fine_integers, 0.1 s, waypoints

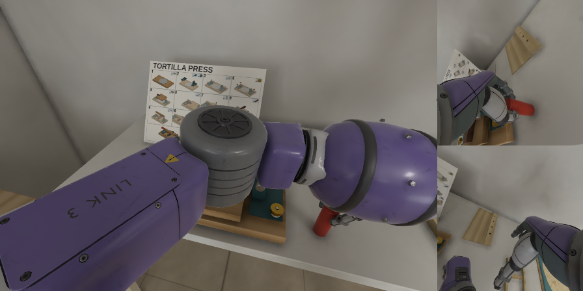R 520 -245 320, 0 0 -100, 97 -26 0, 67, tips 15 -11 123, 15 99 126, 6 43 75, -10 40 66. L 490 -147 79, -7 33 -94, -98 -21 0, 25, tips 15 -26 124, 24 -66 125, 6 -66 126, -10 -42 56. Base. Camera 179 22 445, 78 20 -59, 25 -97 0
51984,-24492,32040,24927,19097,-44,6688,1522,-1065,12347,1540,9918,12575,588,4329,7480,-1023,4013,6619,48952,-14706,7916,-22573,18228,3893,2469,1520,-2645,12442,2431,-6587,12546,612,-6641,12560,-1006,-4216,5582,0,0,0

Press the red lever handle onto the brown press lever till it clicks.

52036,-24379,31949,24926,19095,-42,5741,1522,-365,12447,1543,9193,12545,585,4329,7464,-1023,3979,6620,49216,-12416,12302,-24214,19236,2832,981,1629,-4458,11970,2297,-5738,12328,554,-5768,12191,-1004,-4220,5573,-2,12,-2
